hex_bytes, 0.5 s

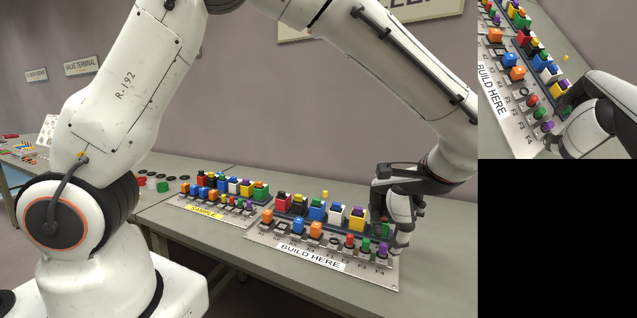R 314 326 457, 0 100 2, 6 -2 100, 24, tips 21 35 176, 22 99 178, 9 62 99, -14 57 87, -31 56 81. Base. Camera 1150, -1 28 96, 100 4 0

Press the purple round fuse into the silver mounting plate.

7D26947F982C804804D138008008008008008008078028137FB8038288027F5821800800800
